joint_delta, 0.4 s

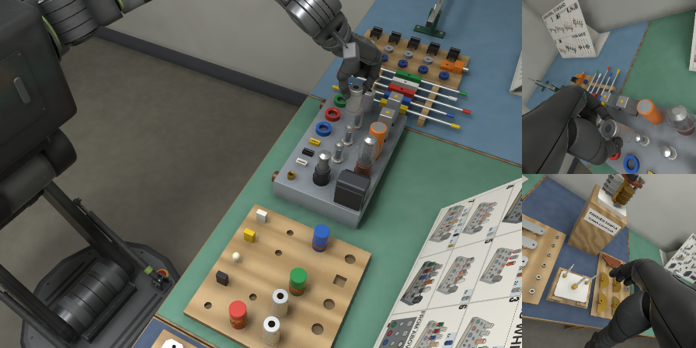R joints 114 75 -90 116 -104 84 -128, 443 -352 248, 0 0 -100, 98 -19 0, 96, tips 15 -12 123, 21 106 124, 4 106 125, -13 107 122, -28 104 102. L joints 117 61 -112 90 66 -85 84, 532 455 188, 0 -1 -100, -57 -82 1, 12, tips 16 -27 124, 16 -63 125, 6 -45 63, -10 -43 56, -22 -42 51. Torso joints 306. Base. Camera 773 -259 807, -35 54 -77, 84 54 -1

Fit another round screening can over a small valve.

R501500501499501502499500 L493539494457488544435488t503478493i503521492m500500500r500500500l500500500 T499
